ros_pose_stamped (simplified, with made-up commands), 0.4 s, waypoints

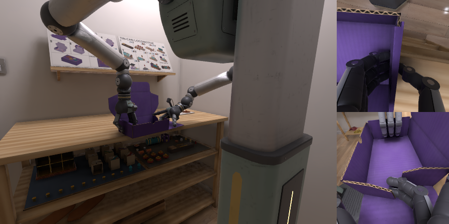R 494 -91 830, -4 89 -45, 100 5 1, 87, tips 0 -109 120, 23 103 129, 0 -4 137, -23 -5 135. L 482 120 828, -1 1 -100, -10 99 1, 10, tips 0 15 142, 23 -13 144, 0 -13 144, -23 -13 144. Base. Camera -278 398 1059, 80 -57 -18, -58 -82 1
right_pose: {position: {x: 0.4941, y: -0.0913, z: 0.8295}, orientation: {x: -0.584, y: -0.621, z: -0.362, w: 0.377}}
right_gripper: {position: 0.0872}
right_thumb: {thumb_x: 0.0000, thumb_y: -0.1091, thumb_z: 0.1200}
right_index: {index_x: 0.0230, index_y: 0.1030, index_z: 0.1288}
right_middle: {middle_x: 0.0000, middle_y: -0.0042, middle_z: 0.1374}
right_ring: {ring_x: -0.0230, ring_y: -0.0055, ring_z: 0.1348}
left_pose: {position: {x: 0.4825, y: 0.1195, z: 0.8278}, orientation: {x: 0.050, y: -0.999, z: -0.003, w: 0.003}}
left_gripper: {position: 0.0103}
left_thumb: {thumb_x: 0.0000, thumb_y: 0.0148, thumb_z: 0.1424}
left_index: {index_x: 0.0230, index_y: -0.0135, index_z: 0.1445}
left_middle: {middle_x: 0.0000, middle_y: -0.0132, middle_z: 0.1443}
left_ring: {ring_x: -0.0230, ring_y: -0.0129, ring_z: 0.1444}
base: {forward: 0.0000, left: 0.0000, turn_left: 0.000}

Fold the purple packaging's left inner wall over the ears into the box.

right_pose: {position: {x: 0.4899, y: -0.0924, z: 0.8183}, orientation: {x: -0.585, y: -0.621, z: -0.359, w: 0.378}}
right_gripper: {position: 0.0795}
right_thumb: {thumb_x: 0.0000, thumb_y: -0.1083, thumb_z: 0.1204}
right_index: {index_x: 0.0230, index_y: 0.1002, index_z: 0.1317}
right_middle: {middle_x: 0.0000, middle_y: -0.0037, middle_z: 0.1377}
right_ring: {ring_x: -0.0230, ring_y: 0.0003, ring_z: 0.1399}
left_pose: {position: {x: 0.4838, y: 0.1242, z: 0.8787}, orientation: {x: 0.050, y: -0.999, z: 0.000, w: 0.003}}
left_gripper: {position: 0.0120}
left_thumb: {thumb_x: 0.0000, thumb_y: 0.0160, thumb_z: 0.1427}
left_index: {index_x: 0.0230, index_y: -0.0137, index_z: 0.1442}
left_middle: {middle_x: 0.0000, middle_y: -0.0135, middle_z: 0.1441}
left_ring: {ring_x: -0.0230, ring_y: -0.0132, ring_z: 0.1441}
base: {forward: -0.0001, left: 0.0000, turn_left: 0.000}
